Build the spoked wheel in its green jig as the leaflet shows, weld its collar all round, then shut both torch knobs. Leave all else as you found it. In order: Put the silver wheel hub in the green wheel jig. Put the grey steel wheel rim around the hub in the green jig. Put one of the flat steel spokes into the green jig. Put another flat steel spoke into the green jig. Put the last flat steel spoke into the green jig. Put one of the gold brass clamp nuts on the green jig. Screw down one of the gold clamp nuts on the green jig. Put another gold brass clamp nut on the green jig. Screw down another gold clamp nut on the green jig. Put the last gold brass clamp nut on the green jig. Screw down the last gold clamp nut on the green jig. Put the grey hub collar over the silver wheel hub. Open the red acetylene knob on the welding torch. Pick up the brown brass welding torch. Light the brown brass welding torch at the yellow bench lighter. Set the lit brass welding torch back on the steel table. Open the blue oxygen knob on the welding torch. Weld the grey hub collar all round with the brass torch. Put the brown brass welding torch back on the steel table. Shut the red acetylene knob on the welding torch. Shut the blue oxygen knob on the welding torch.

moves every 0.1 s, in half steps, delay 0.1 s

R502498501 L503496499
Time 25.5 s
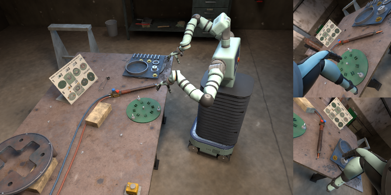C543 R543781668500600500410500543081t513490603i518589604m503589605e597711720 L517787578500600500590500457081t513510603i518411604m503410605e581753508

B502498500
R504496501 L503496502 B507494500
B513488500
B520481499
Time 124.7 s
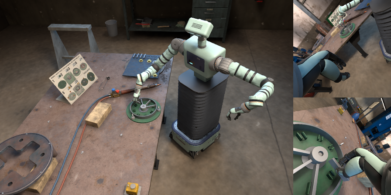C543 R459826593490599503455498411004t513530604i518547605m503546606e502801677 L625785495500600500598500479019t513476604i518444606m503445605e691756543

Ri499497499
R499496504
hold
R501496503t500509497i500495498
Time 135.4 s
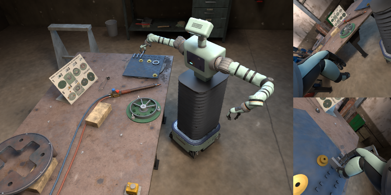C543 R470819773499600500401499512003t513532603i518548604m504548605e561785749 L625785496500600500598500479019t513476604i518444606m503445605e691756543

R464496403499470502500
R465498401499470502500
R465498401498470503500e469516489
R465496401498470503500e465516488
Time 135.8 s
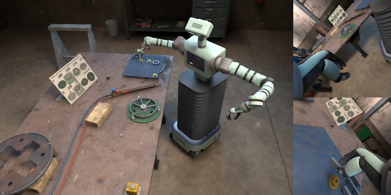C543 R461819751498600500401498490003t513532603i518547604m504548605e555788747 L625785495500600500598499479019t513476604i518444606m503445605e691756543

R465496401499470502500e461510490
R469498399499470502500e459510489
R474498400499470502500e460510487
R477496399498470503500e460510485
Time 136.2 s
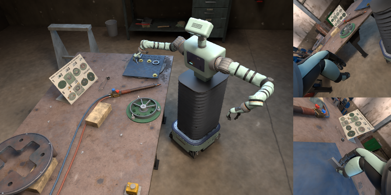C543 R454819729497600500406497467003t513532603i518547604m504548605e546790745 L625785495500600500598499479019t513476604i518444606m503445605e691756543

R482496398498470503500e461510483
R488496397501470503500e459508482
R490496397501470503500e459510479
R492496398499470502500
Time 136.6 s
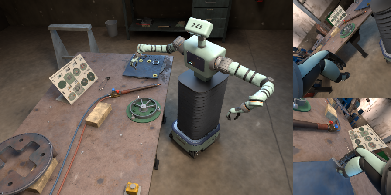C543 R450819706495600499416495447003t513532603i518547604m504548605e537792740 L625785495500600500598499479019t513476604i518444606m503445605e691755543

R492498398499472502500
R493496396499472504500
R495496397499470504500
R495496397501470503500e446510458
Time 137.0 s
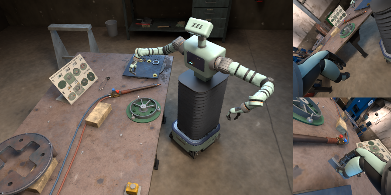C543 R448819682493600498430494429003t513532603i518547604m504548605e526793734 L624785495501600500598499479019t513476604i518444606m503445605e691755543

R492496398501470503500e444512450
R492496398499470502500e446510448
R495496397498470503500e446506444
R499494398499470504500e451506440
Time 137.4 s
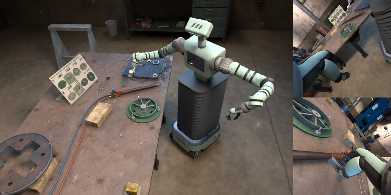C543 R446819659492600497448494415003t513532603i518547604m504548605e514795723 L624785495501600500598499479019t513476604i518444606m503445605e691756543

R502494397501472503500e453506434
R508496396501472503500e457506432
R512496397501470503500e461504430
R515496399501470503500e466504426
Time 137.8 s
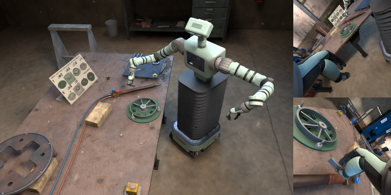C543 R447819636490599497468494405003t513532603i518547604m504548605e503796708 L624785495501600500598499479019t513476604i518444606m503445605e691756543

R518498399499470504500
R523496399501470506500t501515494i499489496
R523496399502472504500
R523496399501472503500
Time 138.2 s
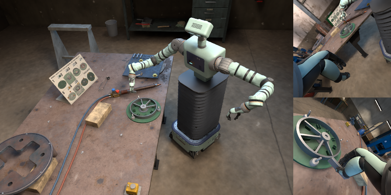C543 R450819613488599496491495401003t513532603i517548605m504548605e497795691 L624785495501600500598499479019t513476604i518444606m503445605e691756543

R521496401501472503500
R520498410501474503500e492490415
R518502423501476503500t501514495i500490496e500490422
R516506438501480503500
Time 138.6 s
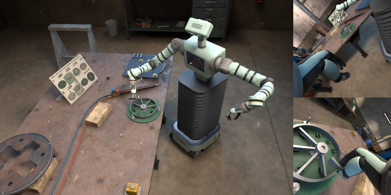C543 R455819591488599495512497401003t513532604i517547605m504547604e494793672 L625785495501600500598499479019t513476604i518444606m503445605e691755543

R513510453501486503500
R509516470501490503500i499491496m499495497
R504518483t501514495
R502518494t501513495i499492497
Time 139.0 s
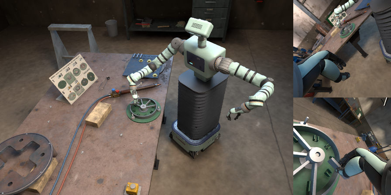C543 R457823581487599495522498403003t513531604i517547605m504547604e495792665 L625785495500600500598500479019t513476604i518444606m503445605e691756543

R500516500m500496498
hold
R502500504
hold
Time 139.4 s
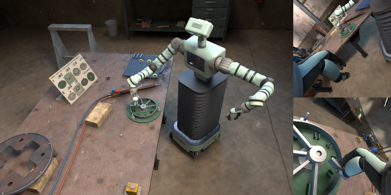C543 R457826581486599495522498403003t513531604i517547605m503547604e496793664 L625785495500600500598500479019t513476604i518444606m503445605e691756543

R501496503
hold
R501496503500498500500
R503498502501496503500
R505502503502492504500
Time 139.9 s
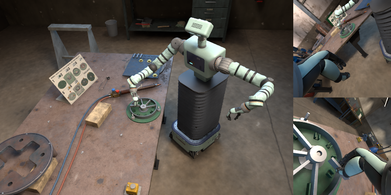C543 R457826581486599495523498403003t513531604i517547605m503547604e496793664 L625785495500600500598500479019t513476604i518444606m503445605e691756543

R507508504502492504500
R505514503i500491496
R503514502
R507506504
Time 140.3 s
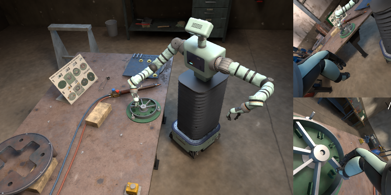C543 R458829581484599495527500404003t513531604i517547605m503547604e497794664 L625785495500600500598500479019t513476604i518444606m503445605e691756543

R505502503502500494500t500514494
R498502503504500483500
R494506501505500479500
R496508499502500482500t501516494i500490496m501495498
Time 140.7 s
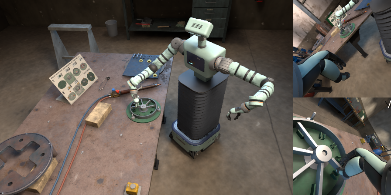C543 R458831581492600497527500404003t512532604i517547604m503547604e496791661 L625785495500600500598500479019t513476604i518444606m503445605e691756543

R499510502501500488500t501517493i500488495m501494497
R499514502t502518493i499488495
R498516503m500493497
R499516504t502517493i498490496
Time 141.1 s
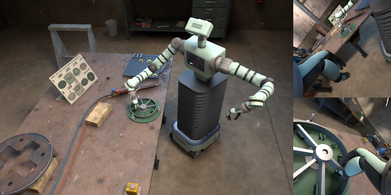C543 R458834581500600498527498404003t513532604i518547604m504547604e496790659 L625785495500600500598500479019t513476604i518444606m503445605e691755543

R499516504
hold
Rt501516494m501496499
hold
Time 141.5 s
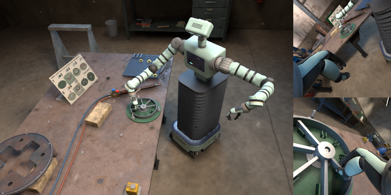C543 R458837581499600498527498404003t513531604i517547605m503546604e496791658 L625785495500600500598500479019t513476604i518444606m503445605e691755543

hold
Rt500508497i500495498m500498499
R501498503t500501500i500501500m499500500
Rt500499500m499501500
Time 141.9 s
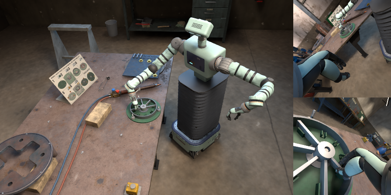C543 R458837581499600498527498404003t513531604i517547605m504546604e496791658 L625785495500600500598500479019t513476604i518444606m503445605e691755543

R501496503t500499500i500502500m500502500
R501472503t500499499i500502500m500503500
R500444507500502500500t500498499i500503500m500504500
R495426528500506500500t500495500i500505501m500506501
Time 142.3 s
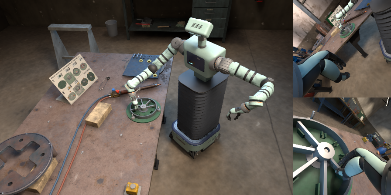C543 R458833581499600498527498404007t513529604i517549605m503548604e495790660 L624785495500600500598500479019t513476604i518444606m503445605e691755543

R491424552500510500500i500505500m500506501
R486444578500518500500
R482468597499526497500i500502500m500503501
R481486606499530497500t500499500
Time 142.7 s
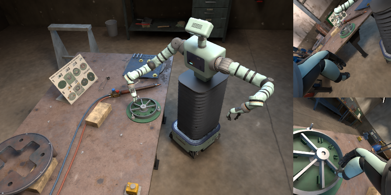C543 R455819594498600498516499401017t513524604i517554605m503554605e493791677 L625785495500600500598500479019t513476604i518444606m503445605e691756543

R480496607501530498500t500499500e515518592
R480498607501530498500i501501500e521514587
R480498607498530499500
R480498607498530499500
